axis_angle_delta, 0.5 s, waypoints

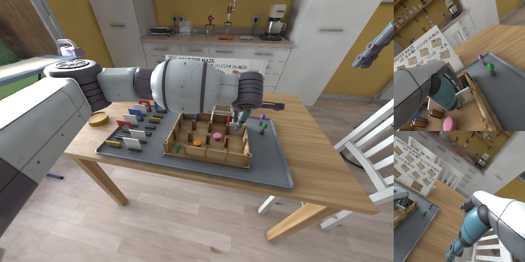R 693 -350 367, 0 0 -100, 100 0 0, 119, tips 21 -14 152, 30 130 154, 6 130 155. L 765 -62 94, 7 1 -100, -100 -1 -7, 16, tips 21 -39 153, 30 -76 155, 6 -75 155. Base. Head 12 42. Camera 262 17 479, 73 15 -67, 21 -98 0

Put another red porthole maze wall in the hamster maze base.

right position: 0.0 0.1 0.0; rotation: 0.35 -0.94 0.01 0.1
left position: 0.7 3.0 3.6; rotation: -0.97 -0.24 -0.01 0.5; gripper: 1.5; thumb: 0.0 -0.2 0.0; index: 0.0 0.1 0.0; middle: 0.0 0.0 0.0
base: -0.1 0.0 0.0
